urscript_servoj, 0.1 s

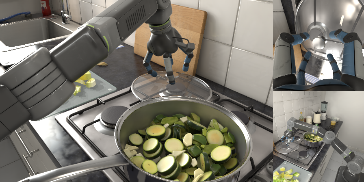R joints -162 -62 -106 38 114 -84 61, 736 34 1017, 34 1 -94, -70 67 -24, 79, tips 0 -43 147, 47 0 147, -2 53 146, -43 0 147. Camera 201 -478 1370, 53 68 -50, 78 -62 -2
servoj([-2.8256, -1.0846, -1.8451, 0.6687, 1.9823, -1.4633, 1.0661])
rq_move(121)
set_thumb([0.000, -0.043, 0.147])
set_index([0.047, 0.000, 0.147])
set_middle([-0.002, 0.053, 0.146])
set_ring([-0.043, 0.000, 0.147])

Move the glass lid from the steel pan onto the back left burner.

servoj([-2.7447, -0.9979, -1.7887, 0.7760, 2.0119, -1.5113, 1.1083])
rq_move(138)
set_index([0.043, 0.000, 0.146])
set_middle([0.000, 0.042, 0.147])
set_ring([-0.042, 0.000, 0.147])
